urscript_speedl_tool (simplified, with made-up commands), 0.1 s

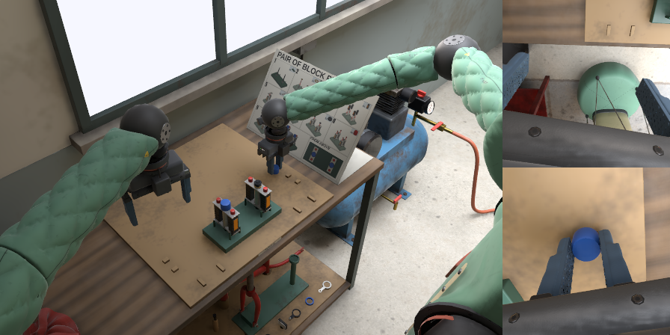R 65 1011 1136, 0 100 0, 72 0 69, 27. L -197 725 692, -1 100 1, 84 0 54, 110. Camera 1050, -1 66 75, 100 1 0

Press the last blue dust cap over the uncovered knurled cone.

right: speedl(in_tool([-0.077, -0.126, -0.174, 0.00, 0.00, 0.00]), a=5)
right: rq_move(255)
left: speedl(in_tool([-0.002, 0.001, -0.005, 0.00, 0.00, 0.00]), a=5)
left: rq_move(0)
